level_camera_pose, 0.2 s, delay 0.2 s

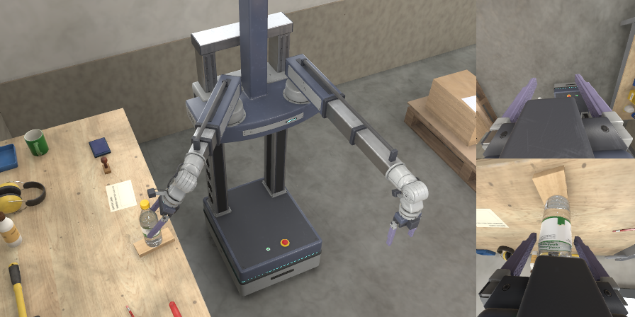R -355 1340 1051, -61 78 -14, 21 0 -98, 78. L 524 1391 1014, 0 100 0, -92 0 -40, 80. Camera 2354, -2 70 72, 100 3 0
R411835513439578486521500402078 L631848503500600500408500460080

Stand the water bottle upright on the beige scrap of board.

R413835513439578486521500402080
